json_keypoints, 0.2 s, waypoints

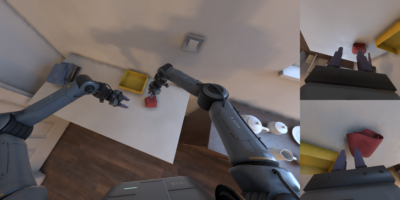R 557 -40 65, -10 35 -93, -95 -31 -2, 27. L 459 138 165, -9 -49 -87, 98 -18 0, 45. Base. Head -5 69. Camera 216 -5 825, 36 -3 -93, -9 -100 0
{"right": {"points": [568.3, -81.2, 177.4, 579.0, -32.4, 65.8, 534.8, -46.8, 65.0]}, "left": {"points": [470.1, 197.0, 269.3, 491.3, 132.5, 165.2, 427.5, 144.0, 165.3]}, "base": [0.0, 0.0, 0.000], "head": [-0.088, 1.201]}

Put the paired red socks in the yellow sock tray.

{"right": {"points": [566.0, -83.7, 184.8, 583.0, -34.2, 74.1, 535.7, -48.6, 71.4]}, "left": {"points": [470.2, 196.9, 269.4, 491.3, 132.6, 165.1, 427.4, 144.0, 165.3]}}
